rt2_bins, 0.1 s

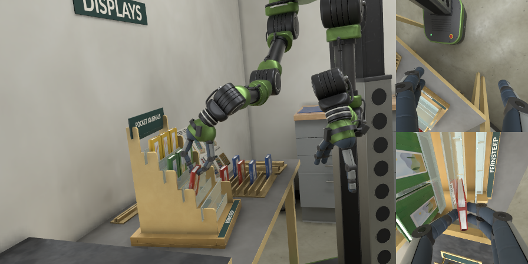R 623 260 222, 27 5 -96, -88 43 -22, 9, tips 0 -12 145, 12 14 146, -12 14 147. L 281 463 206, 0 -26 -97, 0 97 -26, 126, tips 0 75 145, 12 -74 147, -12 -74 147. Base. Camera 793 1304 504, -18 -97 -16, -97 20 -11

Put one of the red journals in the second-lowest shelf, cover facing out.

0 128 127 126 132 127 128 255 128 128 128 128 128 128 128 128 128 128 128 128 128 128 128 0 128 128 128 128 128 128 128 128 128 128 128 128
